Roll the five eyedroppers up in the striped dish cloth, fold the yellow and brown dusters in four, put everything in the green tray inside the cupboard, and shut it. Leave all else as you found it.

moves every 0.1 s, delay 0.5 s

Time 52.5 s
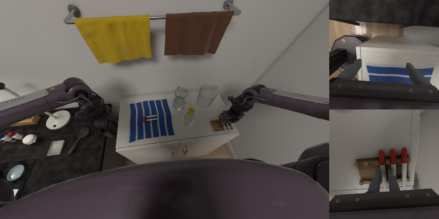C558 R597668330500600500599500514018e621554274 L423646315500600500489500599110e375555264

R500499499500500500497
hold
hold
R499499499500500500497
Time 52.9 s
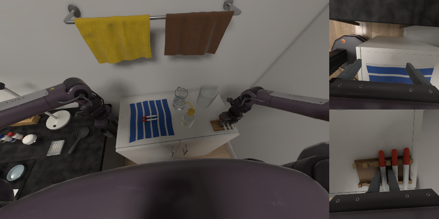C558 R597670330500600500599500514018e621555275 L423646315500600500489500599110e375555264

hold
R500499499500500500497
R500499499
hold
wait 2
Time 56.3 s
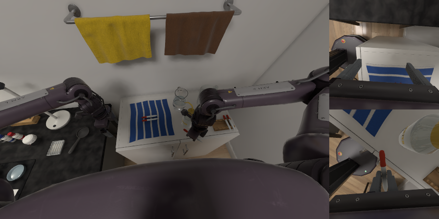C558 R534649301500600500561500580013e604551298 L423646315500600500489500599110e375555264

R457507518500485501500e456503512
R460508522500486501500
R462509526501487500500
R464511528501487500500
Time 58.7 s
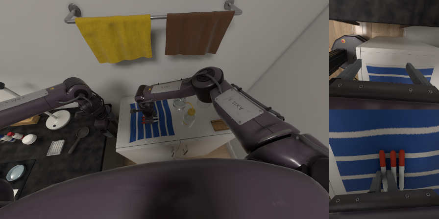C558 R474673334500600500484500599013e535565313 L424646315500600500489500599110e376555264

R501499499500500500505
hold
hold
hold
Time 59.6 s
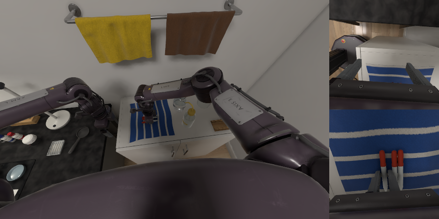C558 R474673335500600500484500599018e534565313 L424646315500600500489500599110e376555264

hold
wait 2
R501491499
R501484499
R502481499500501500500
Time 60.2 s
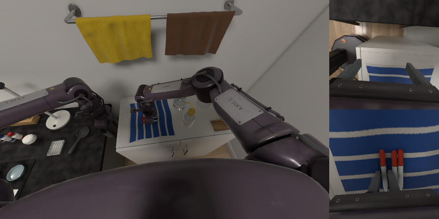C558 R475673335500600500484500599018e534565313 L424646315500600500489500599110e376555264

R504480496500503500500
R510478487500505500500
R517479477500508500500
R524480470500510500500e532489505
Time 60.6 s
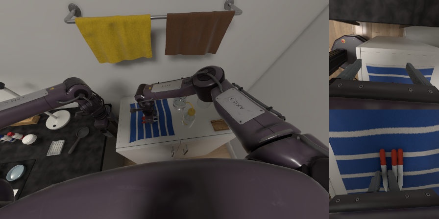C558 R474671335500600500484500599018e535564313 L424646315500600500489500599110e376555264

R531482465499511500500e533491504
R534485465499513500500e536495502
R536488465500514500500e536499499
R538489467500514500500e536497497
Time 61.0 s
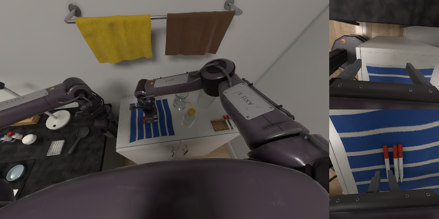C558 R477662331500600500489500599018e540559315 L424646315501600500489500599110e376555264

R540491469499513500500e538496495
R543493471499513500500
R544493476500514500500
R546495484500516500500
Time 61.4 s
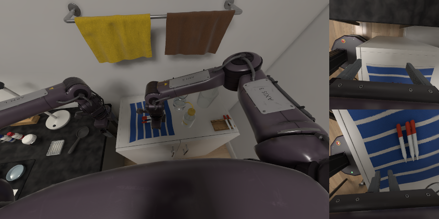C558 R490654317500600500508500600018e556555317 L424646315500600500489500599110e376555264

R546496491499516500500
R545496496499516499500
R544497499500517499500
R545498501500518500500e543493468
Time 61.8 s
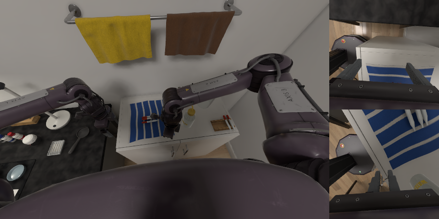C558 R508651304499600500529500596018e573554315 L424647315500600500489500599110e376555264

R545498502500518500500
R545498502500517500500
R545499504500517500500
R546501508500517499500
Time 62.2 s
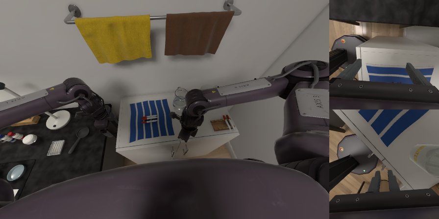C558 R530649301500600500555500584018e598553303 L423647315500600500489500599110e375555264

R547503512500517499500
R546504516500517500500
R545505519500517500500
R544506520500517500500
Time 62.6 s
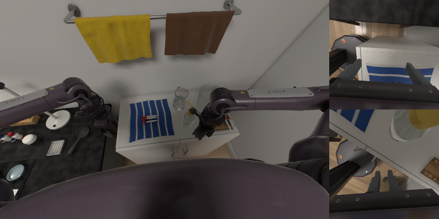C558 R547648302499600500573500569018e612551289 L423646315500600500489500599110e375555264

R543507521500517499500
R542509522500514499500
R540512523501510500500
R537515523501507500500e498500508
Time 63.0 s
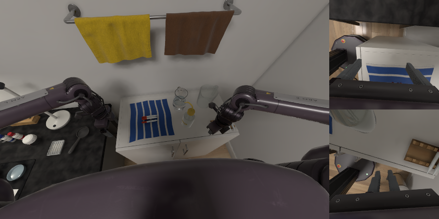C558 R567650308499600500588501547018e623552271 L423646315500600500489500599110e375555264

R532516521500506500500e495500515
R525515519500505499500e494500517
R520514516501504499500
R514510512501503500500
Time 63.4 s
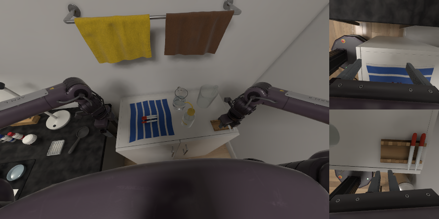C558 R587654318500600500597500526018e625552264 L423646315500600500489500599110e375555264

R509506507500502500500
R504502503
R501500500
hold
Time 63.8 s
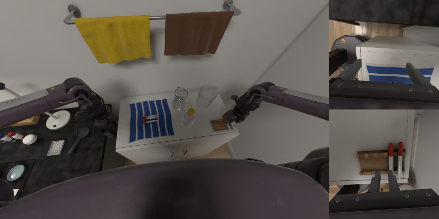C558 R601663328500600500599500516018e623553269 L423647315500600500489500599110e375555264

R499499499
hold
hold
R499499499
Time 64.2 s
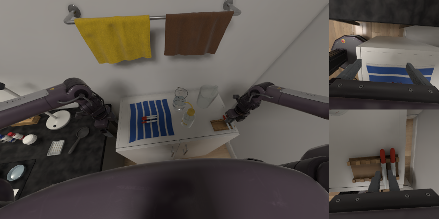C558 R604665331500600500599500515018e622553272 L423647315500600500489500599110e375555264

R498499499
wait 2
R499499499
hold
R499500499
R500504498
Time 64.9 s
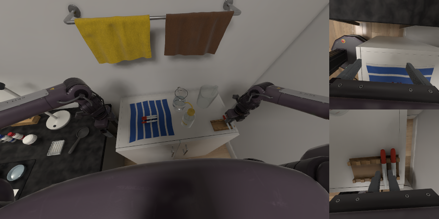C558 R603665331500600500599500515018e622553272 L423647315500600500489500599110e375555264

R500508498
R500509499
R500508500
R500507499
R500505499
R500502499
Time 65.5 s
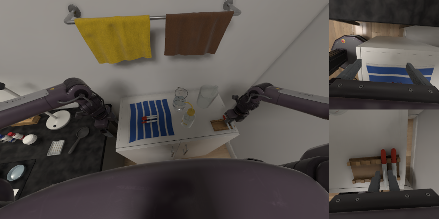C558 R603666330500600500599500515018e622553272 L423647315500600500489500599110e375555264

R500500499
hold
R500499499500501500497
hold
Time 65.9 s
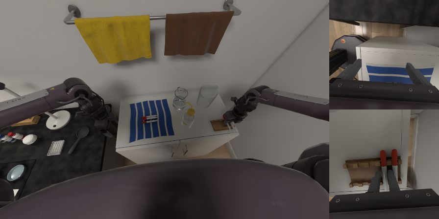C558 R603670331500600500599500515018e621555274 L423647315500600500489500599110e375555264

hold
hold
R499499499501500500497
hold
R500499499500500500497
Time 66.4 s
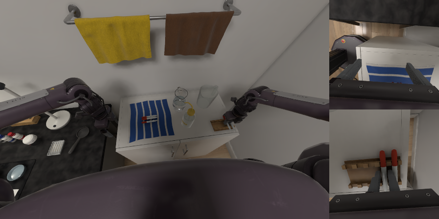C558 R603670331500600500599500514018e621555274 L423647315500600500489500599110e375555264

hold
hold
hold
R499489499
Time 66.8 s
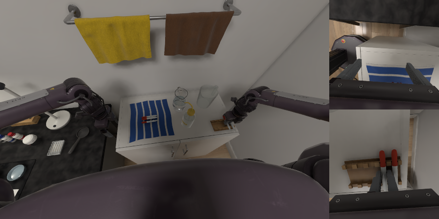C558 R603670331500600501599500514013e621555274 L423647315500600500489500599110e375555264

R499479498500499500500
R495474494500497500500
R488474488500495500500
R476476481500493500500
R466480475500493500500
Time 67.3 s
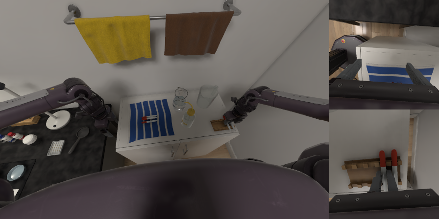C558 R603670331500600500599500514013e621555274 L423647315500600500489500599110e375555264

R461485473500493500500
R459488474500492500500
R458490475500489500500
R457492476500486500500
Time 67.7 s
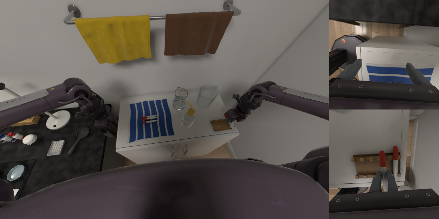C558 R601660328500600500598500518013e624553268 L423647315500600500489500599110e375555264

R456493477499485500500e493497521 Le501500503
R455493478499485500500e491496528
R455494480500484500500e486499532
R454496482500484500500e481501538
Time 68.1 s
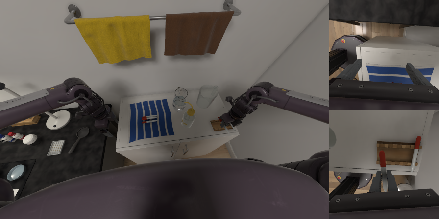C558 R585653318500600501596500529013e625552264 L423647315500600500489500599110e375555264

R454497487500484500500e475500544
R454498491500483501500e469499544
R455500493500483501500
R456501495500483500500
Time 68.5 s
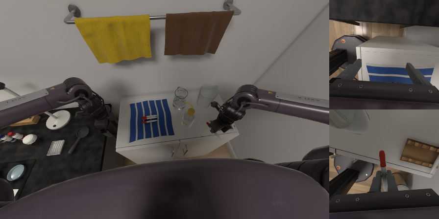C558 R563650307500600500585500552013e621551275 L423646315500600500489500599110e375555264

R457501496500483500500
R457501498500483500500
R458502498500483500500e454503528
R458502501500484501500e456500523
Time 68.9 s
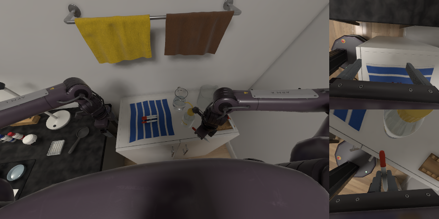C558 R545649302500600500571500570013e612551290 L423647315500600500489500599110e375555264

R457504506500484501500
R456506512500484500500
R457508517500485500500
R458509522500485501500
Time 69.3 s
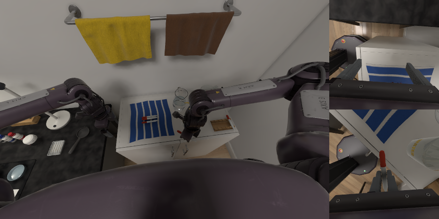C558 R524650301500600500548500588013e589554309 L423647315500600500489500599110e375555264

R461511524500486501500
R463513526500486500500e459502503
R467514525501486500500
R471514524501487501500
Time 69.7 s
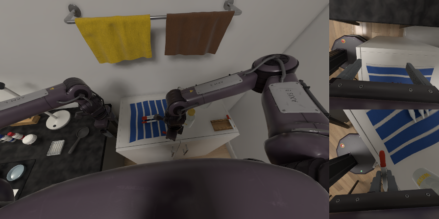C558 R504652305500600500525500597013e569555316 L423646315500600500489500599110e375555264

R478515519500489501500
R484516515500492501500
R488518512501495501500
R491520510501496500500
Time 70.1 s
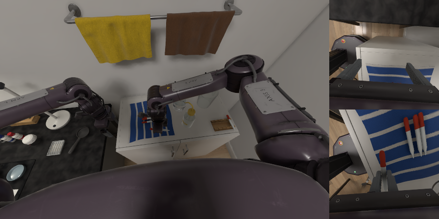C558 R489656314500600499506501600013e555556317 L424646315500600500489500599110e376555264

R495516508
R498512507501499500500
R499508506501499501500
R500505505
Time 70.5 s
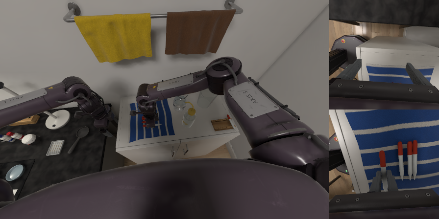C558 R478663323500600499489501599013e543559316 L424645315500600500489500599110e376555264

R501502504
R501500504500500500500
R500499504
R500499504
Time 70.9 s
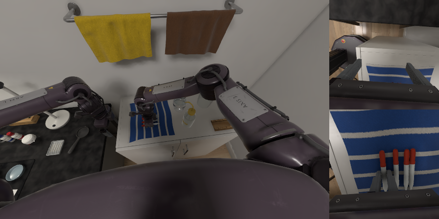C558 R475671328500600500484500599013e537564314 L424645315500600500489500599110e376555264

hold
hold
hold
hold
